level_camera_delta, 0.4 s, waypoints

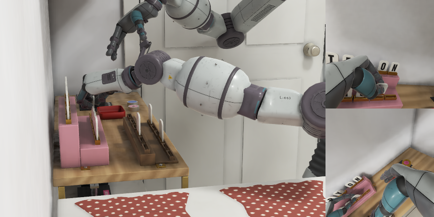R -119 220 1691, -10 65 -75, -77 43 47, 119, tips 21 -14 152, 30 130 154, 6 130 155. L -206 354 1485, -31 66 68, 94 12 31, 0, tips 21 -47 153, 30 -66 155, 5 -69 154. Base. Camera 482, 0 25 97, 100 1 0

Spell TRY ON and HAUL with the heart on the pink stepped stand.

R500500500t500500500i500500500 L500511500500497498499t501486495i500509496m500503499 B500500500
